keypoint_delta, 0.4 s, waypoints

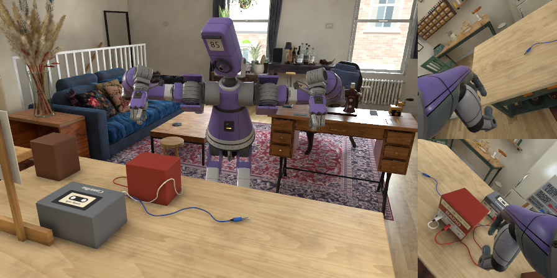R -282 403 1318, 0 100 0, -11 0 -99, 13, tips 17 27 106, 17 67 108, 7 43 74, -10 40 66. L 416 403 1238, 0 100 0, 12 0 99, 13, tips 17 -27 107, 17 -67 108, 6 -43 74, -10 -40 66. Base. Camera 646, 0 34 94, 100 0 0

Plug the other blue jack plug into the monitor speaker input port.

R585538409520500495525498486t500500500i500500500m500500500r500500500 L500500500500500496501500505t500500500i500500500m500500500r500500500 B500500500
